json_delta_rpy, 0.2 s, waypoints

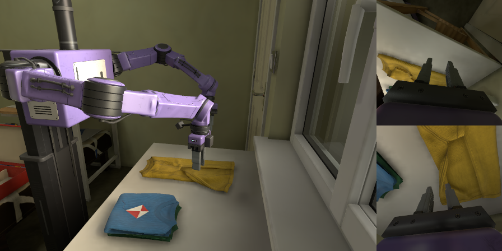R 546 -51 846, -1 -4 -100, 23 97 -4, 32. L 534 259 875, 0 -21 -98, 97 24 -5, 36. Base. Camera 651 -794 1258, -18 93 -33, 98 19 1

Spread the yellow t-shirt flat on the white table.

{"right": {"position": {"x": 18.1, "y": -19.4, "z": -11.4}, "rotation": {"roll": 2.2, "pitch": -0.2, "yaw": 0.0}}, "left": {"position": {"x": 8.2, "y": 0.3, "z": -0.8}, "rotation": {"roll": 0.2, "pitch": -0.3, "yaw": -1.2}}}
